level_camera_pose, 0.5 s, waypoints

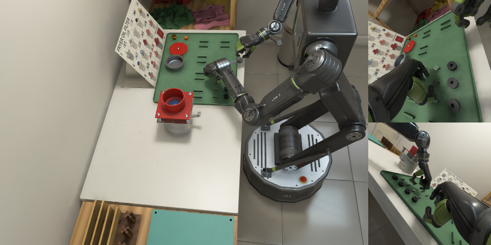R 170 1263 1266, -52 82 -23, -76 -57 -32, 11, tips 17 29 106, 17 66 108, 7 43 74, -9 41 66, -21 39 59. L 38 1304 1167, 1 100 0, 39 -1 -92, 15, tips 17 -26 106, 17 -68 107, 6 -43 74, -9 -40 66, -21 -39 60. Base. Camera 2087, -8 82 57, 100 9 0
R542816567448582477424443468011t500500500i500500500m500500500r500500500l500500500 L510826542501600500539499408015t500500500i500500500m500500500r500500500l500500500 B500500500

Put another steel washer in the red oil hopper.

L510831542501600500539500408015i500499500l500501500
